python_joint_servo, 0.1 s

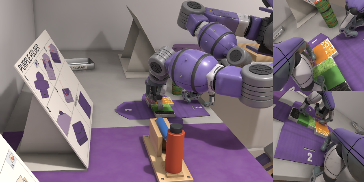R joints 138 14 -111 134 58 -103 141, 420 -25 -1, 11 -4 -99, 93 -34 12, 29, tips 16 17 107, 16 78 108, 6 44 75, -10 40 66. L joints 117 27 -81 79 107 -64 -44, 569 -7 11, 0 -2 -100, 1 100 -2, 29, tips 16 -17 107, 16 -78 107, 6 -44 74, -9 -40 66. Torso joints 264. Base. Camera 827 1100 481, -15 -93 -35, -99 15 3
right.servo_j([2.414, 0.251, -1.943, 2.344, 1.009, -1.802, 2.460])
right.gripper.move(0.029)
right.move_thumb(0.016, 0.017, 0.107)
right.move_index(0.016, 0.078, 0.108)
right.move_middle(0.006, 0.044, 0.075)
right.move_ring(-0.010, 0.040, 0.066)
left.servo_j([2.047, 0.472, -1.415, 1.384, 1.865, -1.115, -0.775])
left.gripper.move(0.029)
left.move_thumb(0.016, -0.017, 0.107)
left.move_index(0.016, -0.078, 0.107)
left.move_middle(0.006, -0.044, 0.074)
left.move_ring(-0.009, -0.040, 0.066)
torso.move(0.264)
base.move(0.000, 0.000, 0.000)

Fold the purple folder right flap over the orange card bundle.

right.servo_j([2.410, 0.275, -1.941, 2.322, 1.012, -1.765, 2.420])
right.gripper.move(0.030)
right.move_thumb(0.017, 0.015, 0.108)
right.move_index(0.016, 0.079, 0.108)
right.move_ring(-0.010, 0.040, 0.067)
left.servo_j([2.038, 0.470, -1.416, 1.376, 1.868, -1.112, -0.786])
left.gripper.move(0.030)
left.move_thumb(0.016, -0.016, 0.107)
left.move_index(0.016, -0.078, 0.108)
